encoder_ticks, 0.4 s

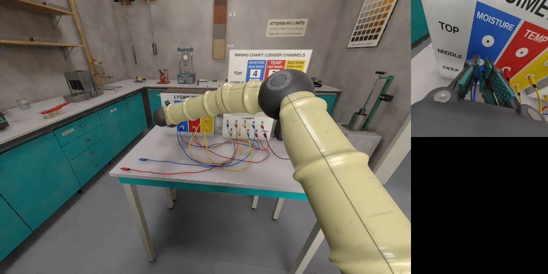R joints 121 -6 57 75 55 60 103, 969 250 994, 93 -3 -37, -3 -100 1, 12. Torso joints 442. Base. Camera 141 9 1319, 88 9 -47, 10 -99 0
3419,1980,2691,2898,2676,2726,3215,12,442,0,0,2048

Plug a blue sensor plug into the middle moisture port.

3410,1976,2689,2872,2675,2713,3200,0,442,0,0,2048
